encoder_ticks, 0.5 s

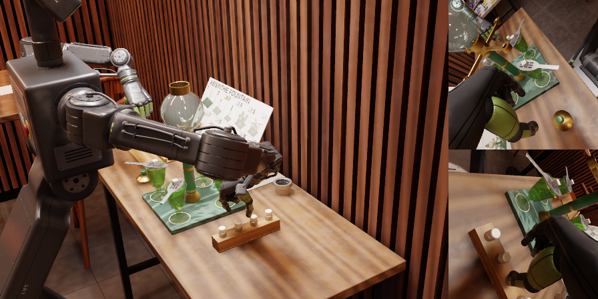R joints 82 60 -110 100 124 -52 -104, 390 -214 98, 18 10 -98, -49 87 0, 30, tips 15 16 124, 15 78 125, 6 43 74, -10 40 66, -21 39 59. L joints 90 89 -100 124 118 -62 -65, 298 277 214, 0 0 -100, 0 100 0, 30, tips 15 -16 125, 15 -78 126, 7 -44 74, -10 -40 66, -21 -39 60. Torso joints 440. Base. Camera -186 -1270 858, 42 80 -43, 87 -49 -7
2977,2725,792,3184,3460,1461,861,30,15,16,124,15,78,125,6,43,74,-10,40,66,-21,39,59,3068,3059,911,3464,3387,1342,1311,30,15,-16,125,15,-78,126,7,-44,74,-10,-40,66,-21,-39,60,440,0,0,2048

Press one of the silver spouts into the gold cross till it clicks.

2956,2721,794,3174,3457,1472,848,23,15,22,124,15,73,125,6,43,74,-10,40,66,-21,39,59,3068,3059,912,3464,3387,1342,1311,30,15,-16,125,15,-78,126,7,-44,74,-10,-40,65,-21,-39,59,440,0,0,2048
